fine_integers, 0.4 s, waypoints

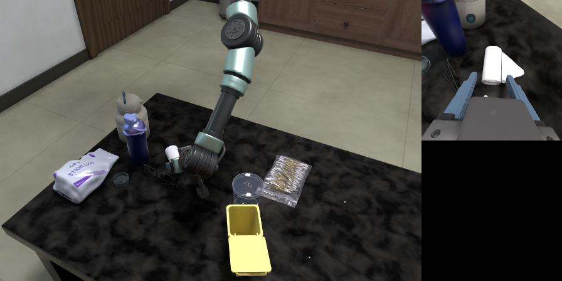R 310 -235 44, -73 -6 -68, -9 100 0, 56. Camera 1001 -361 735, -72 23 -66, 30 95 0
31008,-23537,4437,1068,-23201,431,5600

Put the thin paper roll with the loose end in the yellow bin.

29966,-23604,2198,1061,-23189,432,5600
